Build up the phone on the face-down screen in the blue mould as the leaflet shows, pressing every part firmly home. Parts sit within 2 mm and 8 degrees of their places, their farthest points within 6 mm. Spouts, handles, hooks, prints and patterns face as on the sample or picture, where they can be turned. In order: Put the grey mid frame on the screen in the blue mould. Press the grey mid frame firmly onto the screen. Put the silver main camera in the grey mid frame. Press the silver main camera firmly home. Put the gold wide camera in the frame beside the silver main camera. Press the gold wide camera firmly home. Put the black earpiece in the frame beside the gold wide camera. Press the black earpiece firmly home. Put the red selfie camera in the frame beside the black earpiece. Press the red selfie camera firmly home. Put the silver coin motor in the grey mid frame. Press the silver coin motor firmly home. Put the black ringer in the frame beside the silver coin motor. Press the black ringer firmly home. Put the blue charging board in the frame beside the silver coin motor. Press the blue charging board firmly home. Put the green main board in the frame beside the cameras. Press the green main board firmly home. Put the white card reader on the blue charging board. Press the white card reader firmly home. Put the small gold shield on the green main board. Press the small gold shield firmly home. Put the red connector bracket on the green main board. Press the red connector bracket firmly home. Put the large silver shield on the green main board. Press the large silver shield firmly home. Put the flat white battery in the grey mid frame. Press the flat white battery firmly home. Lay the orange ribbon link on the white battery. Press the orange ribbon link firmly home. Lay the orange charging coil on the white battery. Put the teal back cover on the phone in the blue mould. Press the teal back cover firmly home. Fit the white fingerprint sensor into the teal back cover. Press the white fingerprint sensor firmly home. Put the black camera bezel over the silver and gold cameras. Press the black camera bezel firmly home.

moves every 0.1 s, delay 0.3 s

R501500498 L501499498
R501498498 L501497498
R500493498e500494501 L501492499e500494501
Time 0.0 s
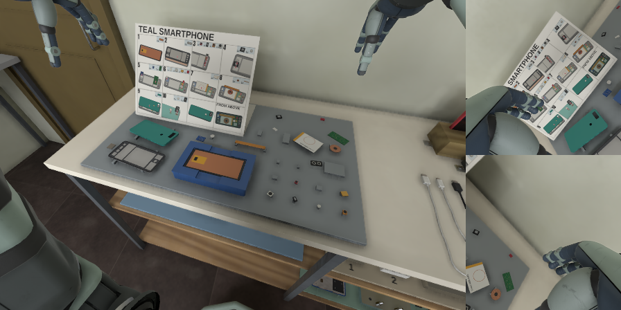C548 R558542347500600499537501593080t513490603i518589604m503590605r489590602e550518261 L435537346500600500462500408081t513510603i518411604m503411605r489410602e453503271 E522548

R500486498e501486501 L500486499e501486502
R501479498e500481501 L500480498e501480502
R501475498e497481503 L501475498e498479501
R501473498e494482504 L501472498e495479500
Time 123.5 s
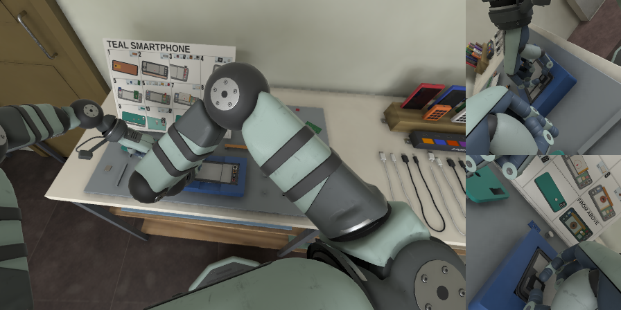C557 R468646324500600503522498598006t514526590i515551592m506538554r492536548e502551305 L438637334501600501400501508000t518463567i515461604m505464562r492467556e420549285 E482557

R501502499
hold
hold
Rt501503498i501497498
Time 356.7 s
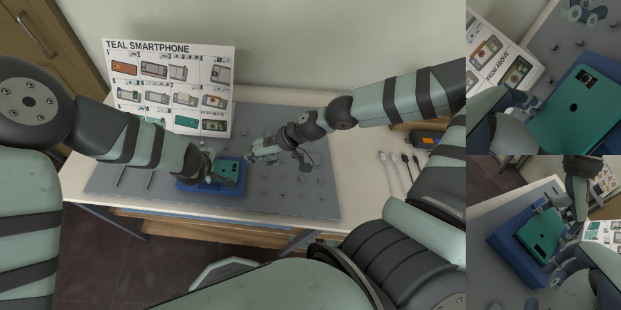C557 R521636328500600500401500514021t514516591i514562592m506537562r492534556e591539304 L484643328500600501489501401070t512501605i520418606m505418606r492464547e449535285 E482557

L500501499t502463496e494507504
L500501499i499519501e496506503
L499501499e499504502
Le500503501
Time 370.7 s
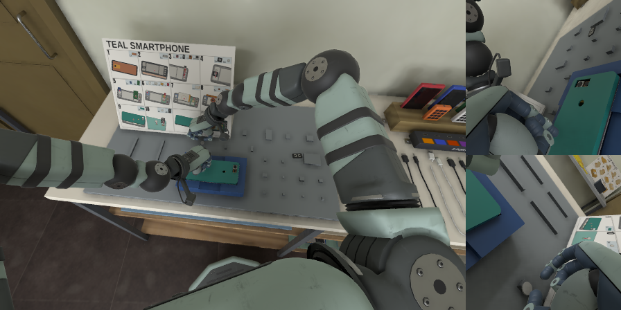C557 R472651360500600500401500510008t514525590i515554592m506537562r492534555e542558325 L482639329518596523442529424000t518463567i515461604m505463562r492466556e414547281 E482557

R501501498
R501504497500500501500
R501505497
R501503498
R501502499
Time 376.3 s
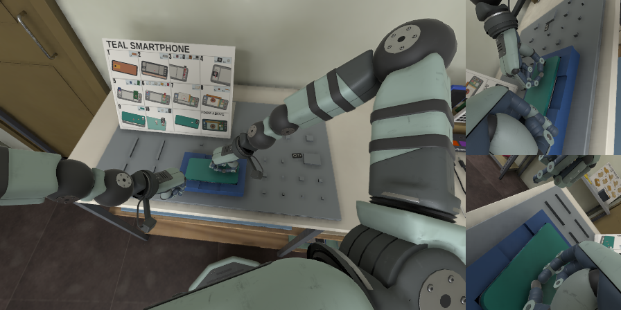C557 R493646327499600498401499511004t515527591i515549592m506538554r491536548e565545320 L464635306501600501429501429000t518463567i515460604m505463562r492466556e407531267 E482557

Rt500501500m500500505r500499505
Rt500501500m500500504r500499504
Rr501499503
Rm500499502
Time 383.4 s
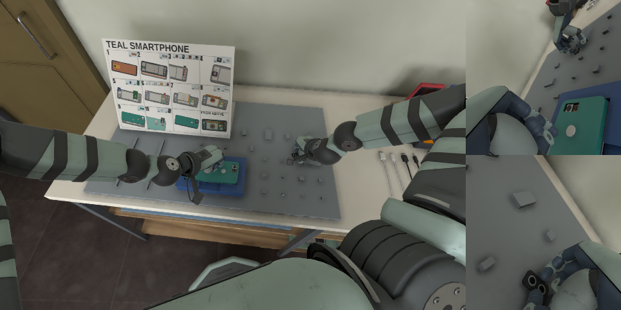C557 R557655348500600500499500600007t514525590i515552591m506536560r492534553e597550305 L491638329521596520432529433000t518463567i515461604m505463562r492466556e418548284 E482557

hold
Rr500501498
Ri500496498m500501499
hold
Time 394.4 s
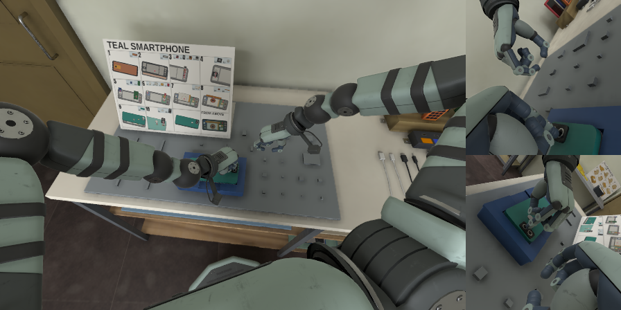C557 R528636340500600499401500510010t515523591i515555592m506537562r492534555e592541305 L501642331522595522433531432000t518463567i515462604m505463562r492466556e427553290 E482557

hold
hold
L498511498i499497501
L498506498
L499501498i499496501
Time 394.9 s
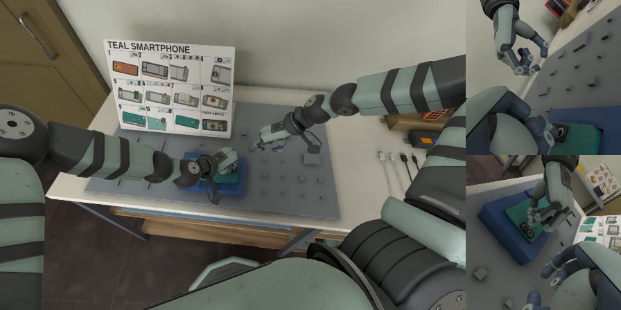C557 R528636341500600499401500510010t515523591i515555592m506537562r492534555e591541306 L502643331523595522433532433000t518463568i515463604m505463562r492466556e427553291 E482557

L499496498
L498492499i499495502
L498489500i499496501
L496491502i500498501
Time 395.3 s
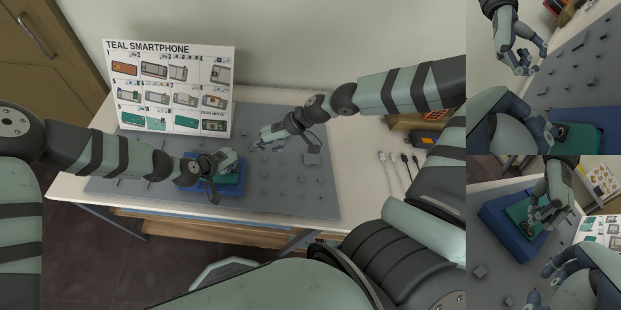C557 R527636340500600499401500510010t515523591i515555592m506537562r492534555e591541304 L501642330521596520432529432000t518463567i515461604m505463562r492466556e427552289 E482557

L494494503i500500501
L495497503
hold
hold
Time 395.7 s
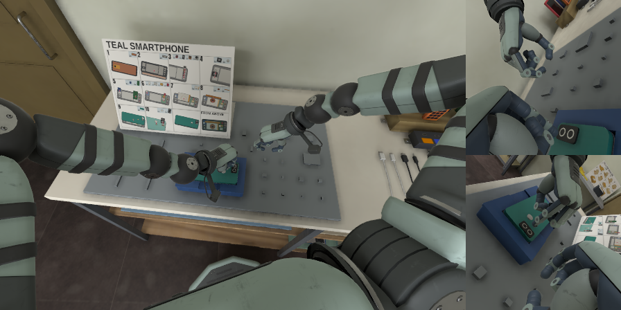C557 R527636340500600499401500510010t515523591i515555592m506537562r492534555e591540304 L500639331520596520432529432000t518463567i515460605m505463562r492466556e427549288 E482557

hold
R500492498 L498491498499500501500
R499485496t499498500i499502500 L494482498i500499500
R498479490t499495500i499505500 L484475499498501503500
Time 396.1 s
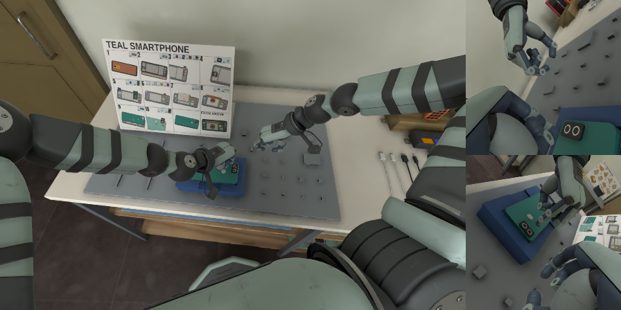C557 R528636340500600499401500510010t515523591i515555592m506537562r492534555e592540304 L499638331520596520432529432000t518463567i515460604m505463562r492466556e426548287 E482557

R498477485t499492500i499508500 L472473499496501504500e484475481
R498483483t499490500i499510499 L460475500494501505500i500499501e478476477
R497491484t499489501i499510501 L452480499494501506500e477480476
R498497490i499507501 L447485500494501507500e478484477
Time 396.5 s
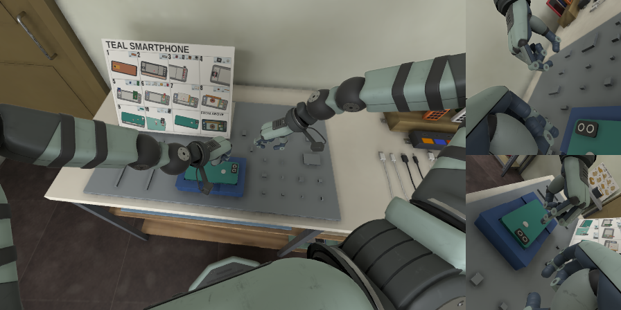C557 R527629337500600499401500510015t514520591i514559592m506537562r492534555e593537301 L494630331517597518431525432000t518463567i515462604m505463562r492466556e425542284 E482557

R499499496 L446491501493501507500e480489480
L450497501494501506500e484495485
L456501500495501505500e487499489
L466505499496500504500e491503495
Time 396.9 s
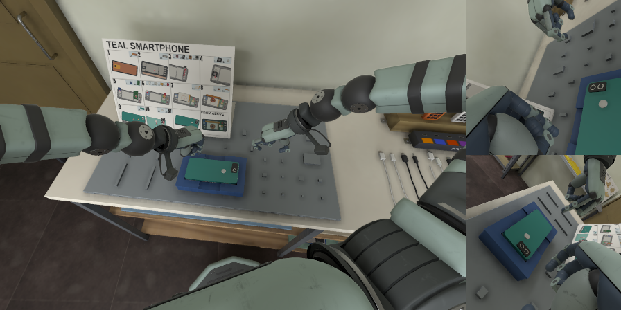C557 R527626333500600499401500510032t513509592i513570593m506537562r492534555e595535297 L474623332508599509428512432000t518463567i515461604m505463562r492466556e415532274 E482557

L477507499498500503500
L488506498
hold
hold
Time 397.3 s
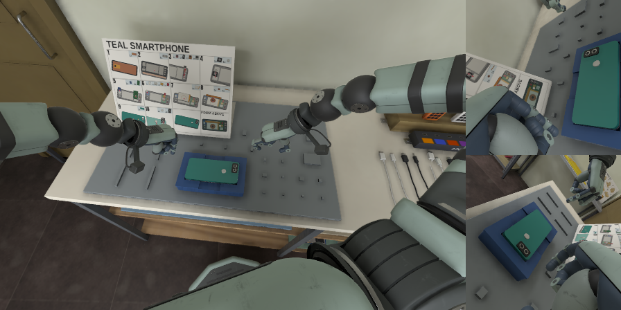C557 R527626333500600499401500510033t513508592i513570593m506537562r492534555e595535297 L457624332502600502427503432000t518463567i515460604m505463562r492466556e409531268 E482557

hold
hold
hold
hold
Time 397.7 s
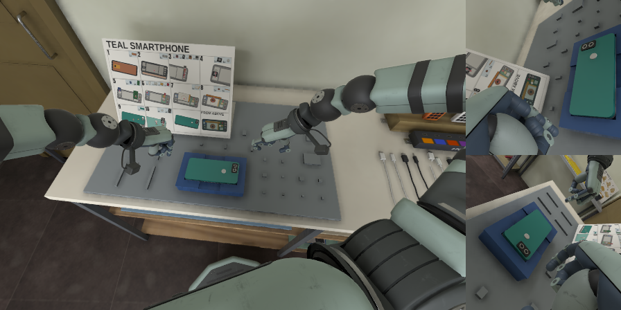C557 R527626333500600499401500510033t513508592i513570593m506537562r492534555e595535297 L455625332501600502427502432000t518463567i515460604m505463562r492466556e408532268 E482557

hold
hold
hold
hold
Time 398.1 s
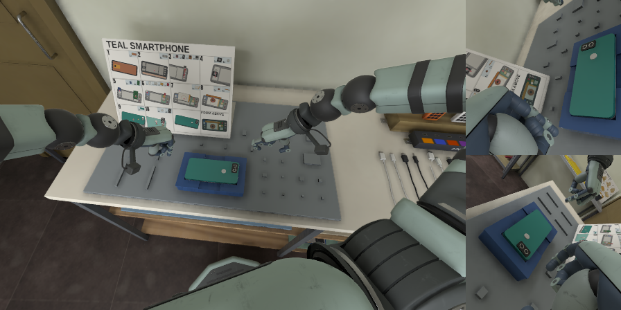C557 R527626333500600499401500510033t513508592i513570593m506537562r492534555e595535297 L455625332501600502427502432000t518463567i515460604m505463562r492466556e408532268 E482557

hold
hold
hold
hold
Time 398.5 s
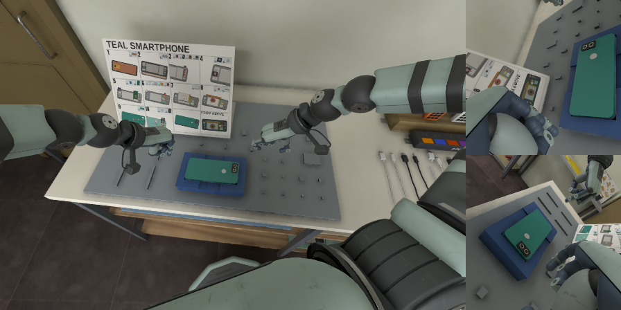C557 R527626333500600499401500510033t513508592i513570593m506537562r492534555e595535297 L455625332501600502427502432000t518463567i515460604m505463562r492466556e408532268 E482557

done
